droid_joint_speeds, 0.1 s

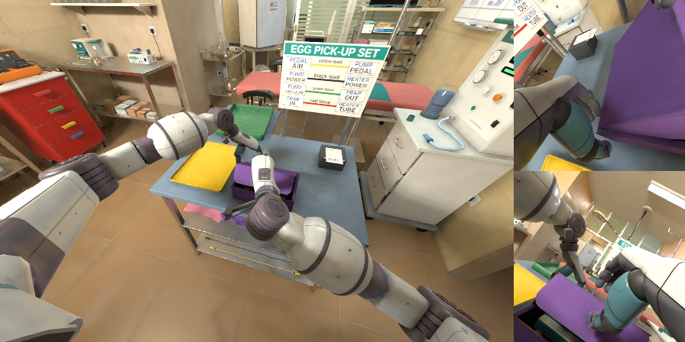R joints 59 21 -68 124 -28 -76 64, 641 136 188, 69 16 -71, 69 16 70, 50, tips 22 23 153, 30 93 154, 6 94 154. L joints 80 46 -61 83 83 -64 -29, 794 243 72, -6 7 -100, -54 84 9, 50, tips 21 -23 153, 30 -93 154, 6 -93 155. Torso joints 487. Base. Head 16 44. Camera 190 23 635, 69 20 -69, 28 -96 0

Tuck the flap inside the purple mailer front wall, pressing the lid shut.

[-0.05, 0.02, -0.03, -0.12, -0.08, 0.13, 0.09, 0.58, -0.008, -0.003, 0.009, 0.000, 0.000, 0.000, 0.000, 0.000, 0.000, 0.00, 0.00, 0.00, 0.00, 0.00, 0.00, 0.00, 0.58, 0.000, 0.000, 0.000, 0.000, 0.000, 0.000, 0.000, 0.000, 0.000, 0.001, 0.000, 0.000, 0.00, 0.00, 0.00]
